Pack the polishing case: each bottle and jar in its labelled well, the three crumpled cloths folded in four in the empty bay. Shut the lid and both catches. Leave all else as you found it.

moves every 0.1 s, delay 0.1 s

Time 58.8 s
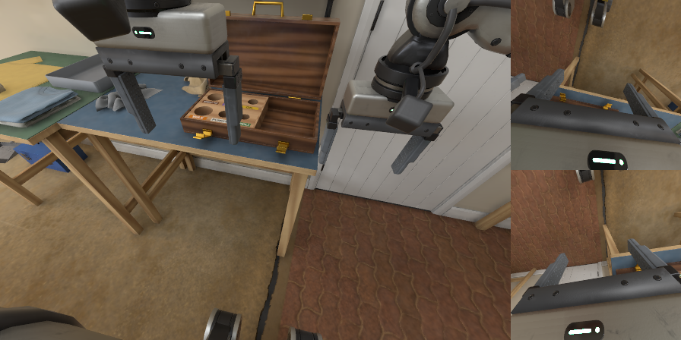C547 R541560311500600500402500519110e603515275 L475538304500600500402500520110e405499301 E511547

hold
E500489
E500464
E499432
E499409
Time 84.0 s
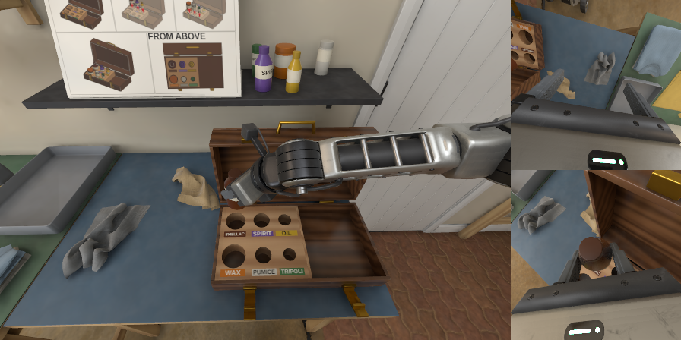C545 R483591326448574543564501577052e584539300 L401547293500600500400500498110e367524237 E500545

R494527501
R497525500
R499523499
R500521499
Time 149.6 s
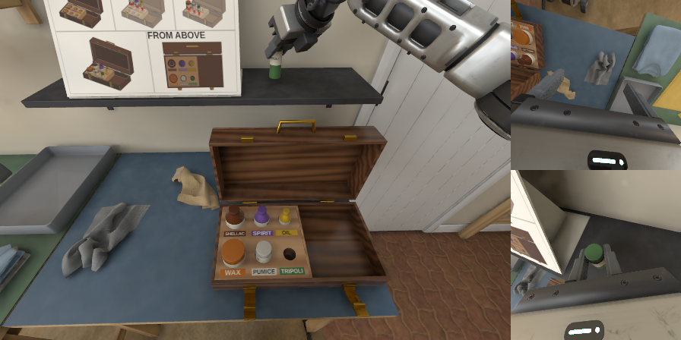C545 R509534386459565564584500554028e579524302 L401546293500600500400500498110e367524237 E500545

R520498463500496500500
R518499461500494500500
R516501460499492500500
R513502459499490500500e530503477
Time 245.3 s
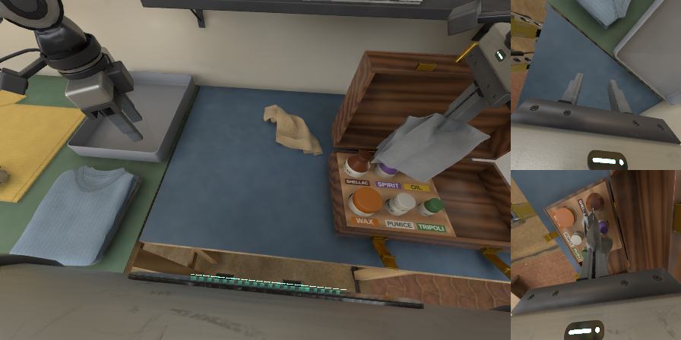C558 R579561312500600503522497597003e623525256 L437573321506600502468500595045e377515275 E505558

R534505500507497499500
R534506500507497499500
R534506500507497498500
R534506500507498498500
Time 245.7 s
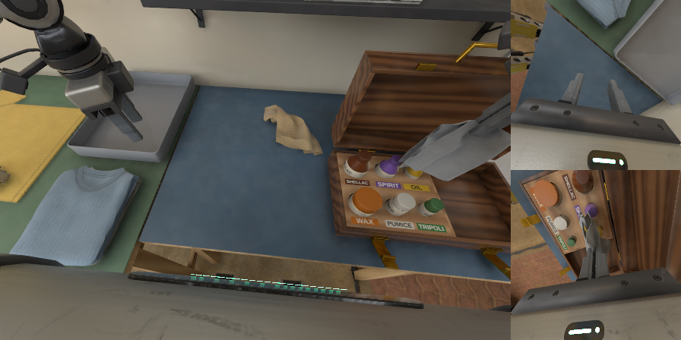C558 R594563312501599512516488598003e626525243 L437573321506600502468500595045e377515275 E505558

R534505500507498499500
R534506500506498499500
R533506500506498499500
R531507501507498499500
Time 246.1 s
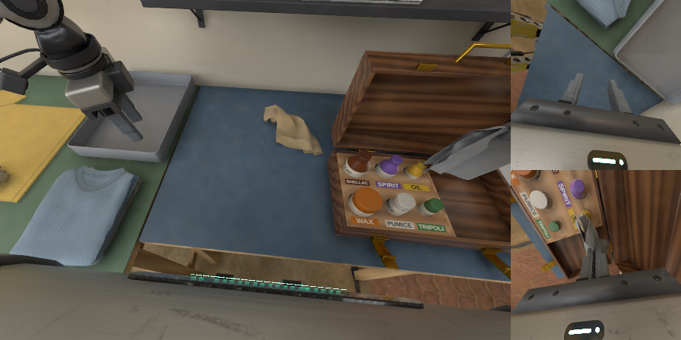C558 R609566312502597522513478597003e627525231 L437573321506600502468500595045e377515275 E505558

R527509502507498499500
R522512502506498499500
R516516504505499499500
R511518505505500499500
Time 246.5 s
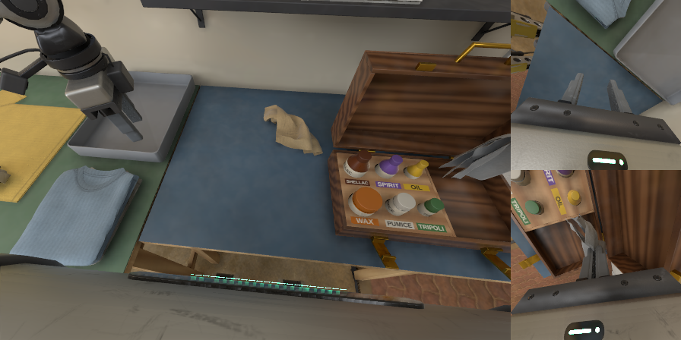C558 R621570313503595532509468594003e627523224 L437573321506600502468500595045e377515275 E505558

R509520506505500499500
R509520506506500499500
R508521506506500500500
R508520505505500500500
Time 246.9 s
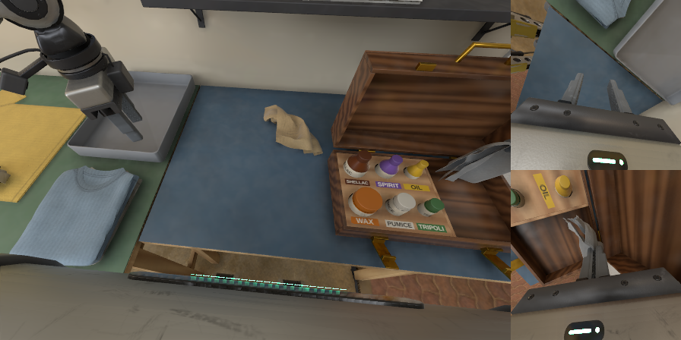C558 R626579315504592539508461592003e627523222 L437573321506600502468500595045e377515275 E505558

R507517505504500499500
R505515505504500499500
R504511504503500500500
R503507502
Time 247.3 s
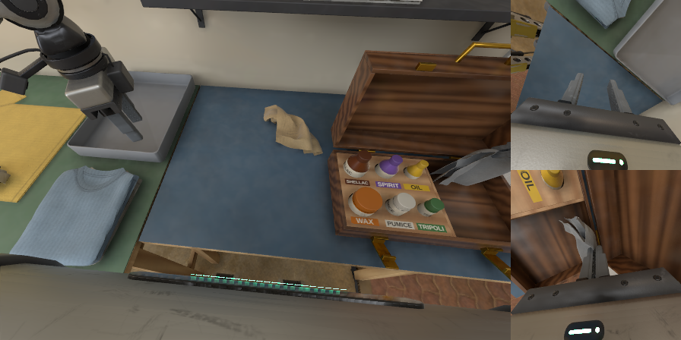C558 R629587318504589545508454589003e627523222 L437573321506600502468500595045e377515275 E505558

R501503501501500500500
hold
hold
hold
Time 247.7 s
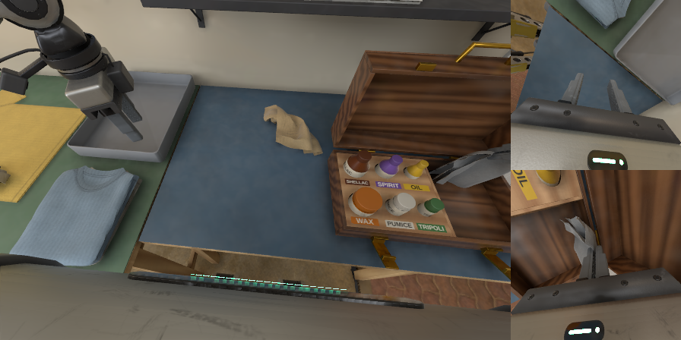C558 R629589318504588547508453588003e627523222 L437573321506600502468500595045e377515275 E505558

hold
hold
hold
hold
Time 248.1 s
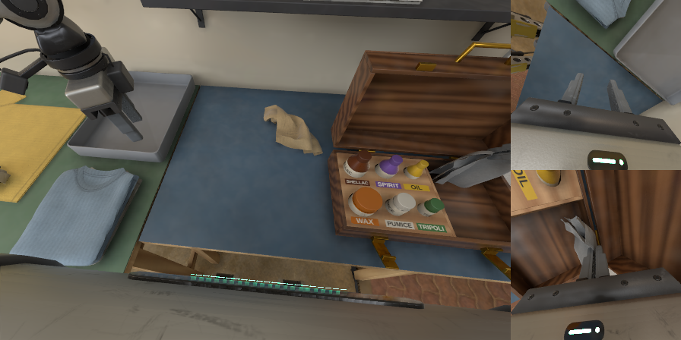C558 R629589318504588547508453588003e627523222 L437573321506600502468500595045e377515275 E505558

hold
hold
R500500501
R500500503
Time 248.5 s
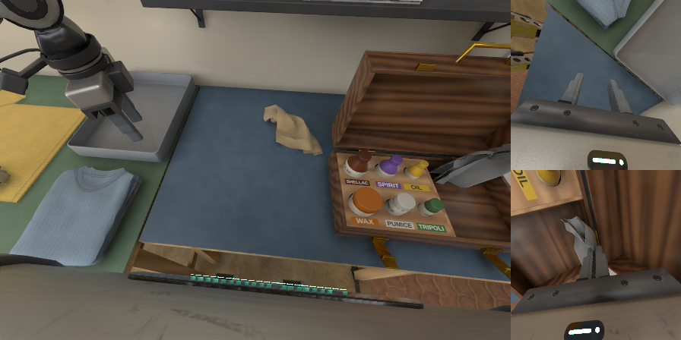C558 R629589318504588547508453588003e627523222 L437573321506600502468500595045e377515275 E505558

R501500504
R501501505
R501501506
R501501506
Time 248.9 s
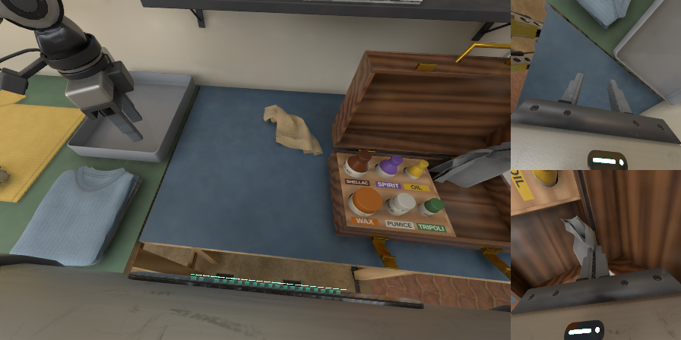C558 R630589320504588547508453588003e627524224 L437573321506600502468500595045e377515275 E505558

R500502504
R500503501
R500504499
R500505497
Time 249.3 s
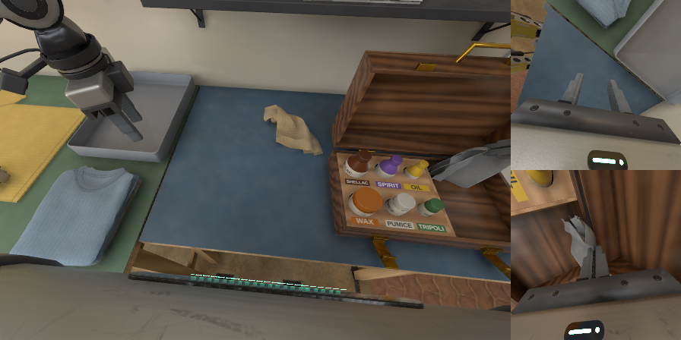C558 R630590321504588547508453588003e627525225 L437573321506600502468500595045e377515275 E505558

R500505496500501500500
R500504495
R499504496500500500500
R499504496
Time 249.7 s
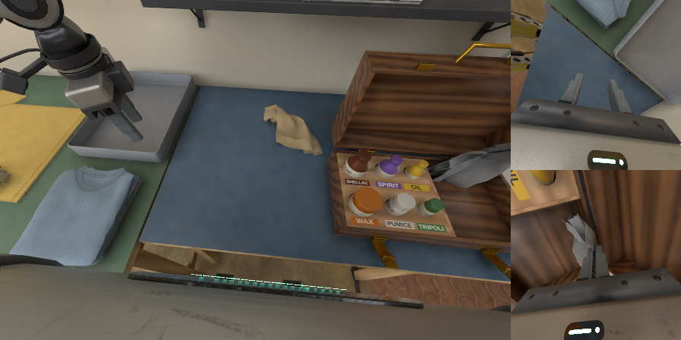C558 R630592320505588547509453588003e627524224 L437573321506600502468500595045e377515275 E505558

R500504496
R500503496
R499503496
R499504496
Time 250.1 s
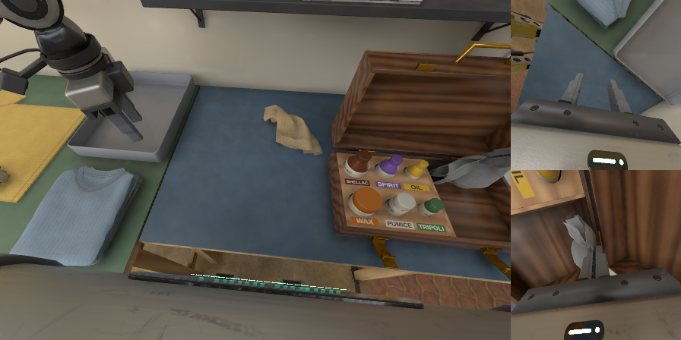C558 R630593318504588547509453588003e627524223 L437573321506600502468500595045e377515275 E505558

R500504496
R500504495
R500504495
R499504496
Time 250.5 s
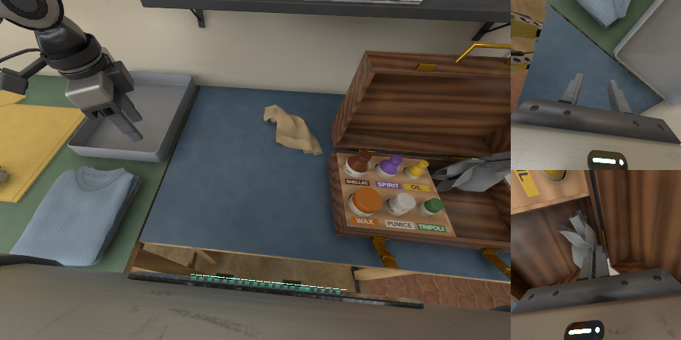C558 R629595316505588547509453588003e627523222 L437573321506600502468500595045e377515275 E505558

R499504496
R500503496501500500500
R500503496e500501495
R499504496e500502496
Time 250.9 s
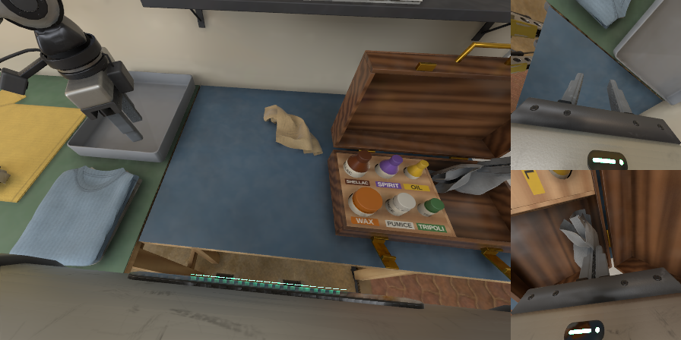C558 R629597314505588547509452588003e626523221 L437573321506600502468500595045e377515275 E505558

R499503496e500501497
R500503496
R500504496
R499504495
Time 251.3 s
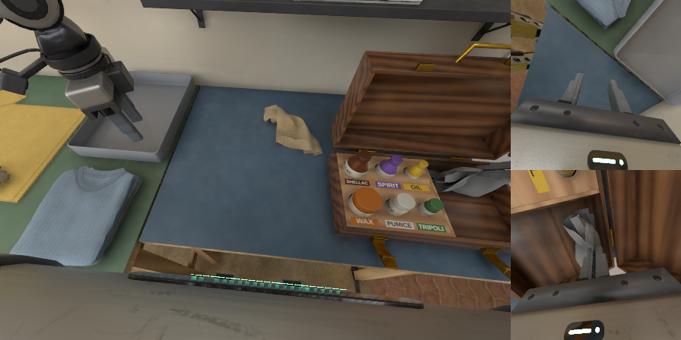C558 R629598313505588548509452587003e626523219 L437573321506600502468500595045e377515275 E505558

R499504495
R500504496
R500504496
R500503496
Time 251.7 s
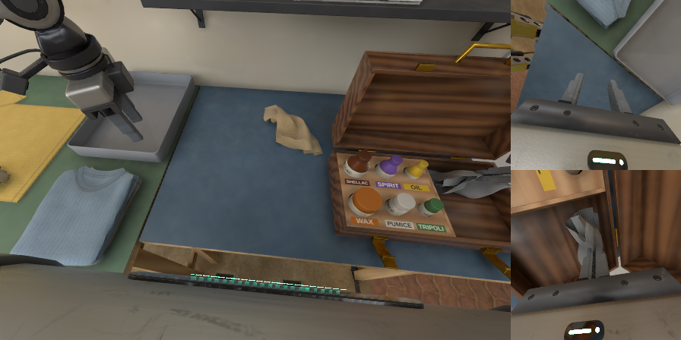C558 R629600311504588548509452587003e626523218 L437573321506600502468500595045e377515275 E505558

R500503496
R499504496501500500500
R499504495
R499504495
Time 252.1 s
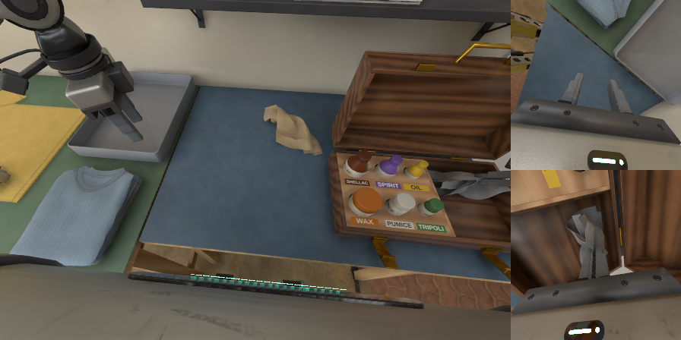C558 R629602309505588548509452587003e626522217 L437573321506600502468500595045e377515275 E505558

R500504496
R500504496
R500503496
R500503496
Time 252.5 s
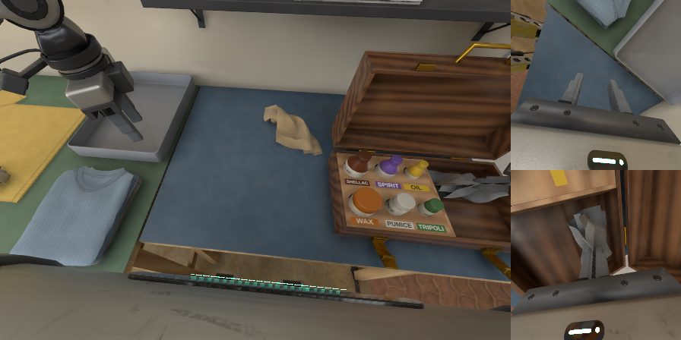C558 R628603307505587548509451587003e626522216 L437573321506600502468500595045e377515275 E505558

R500504496
R499504495
R499503496
R499503496501500500500
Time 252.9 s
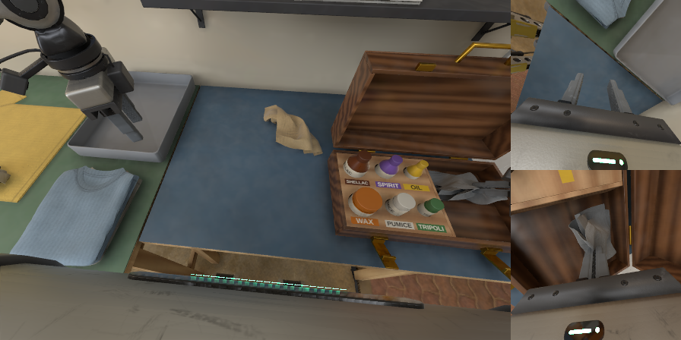C558 R628605305505587548509452587003e625522215 L437573321506600502468500595045e377515275 E505558

R499504496
R500504495
R500504496
R500504496
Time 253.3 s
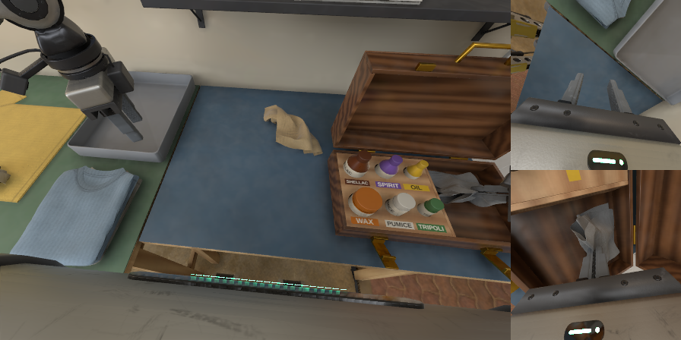C558 R628606303505587549509451587003e625521214 L437573321506600502468500595045e377515275 E505558

R499503496
R499503495
R500504496
R500504496
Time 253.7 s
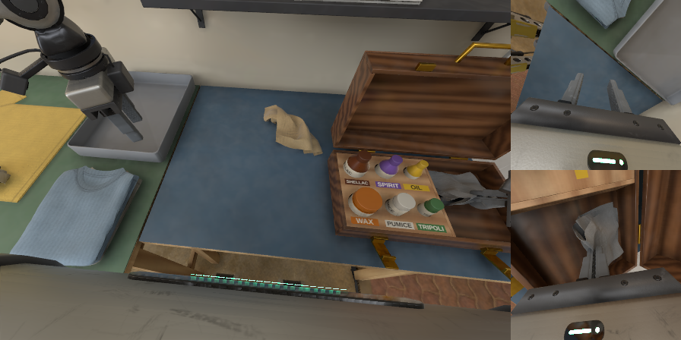C558 R628608301505587549509451587003e625521214 L437573321506600502468500595045e377515275 E505558

R500504496
R500503495501500500500
R499503496
R499504496
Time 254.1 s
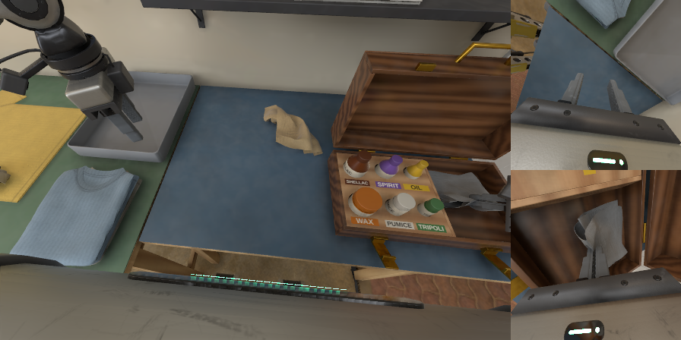C558 R628609299505587550509450586003e625520213 L437573321506600502468500595045e377515275 E505558

R499504496
R500504495
R500504495
R500504496
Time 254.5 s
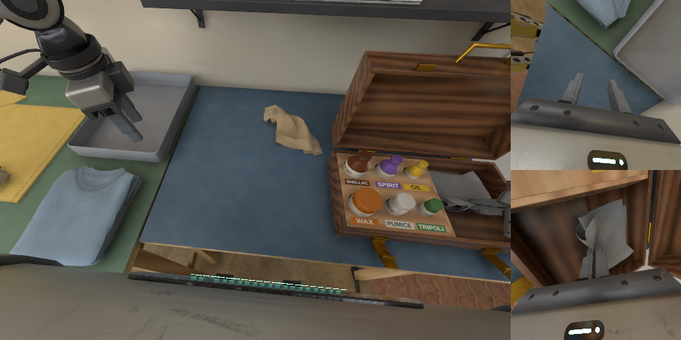C558 R628611297505587550509450586003e625520212 L437573321506600502468500595045e377515275 E505558

R499503496
R499503496
R500504496
R500504496
